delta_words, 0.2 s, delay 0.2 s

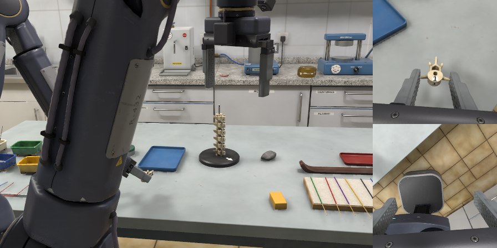R 86 141 640, 0 100 0, 74 0 -68, 110. L -134 435 872, 60 68 42, 58 0 -82, 41. Camera 506, -1 32 95, 100 3 0

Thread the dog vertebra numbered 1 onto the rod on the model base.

R right 0 L right 17 down 26 away 6 cw 16 close 10
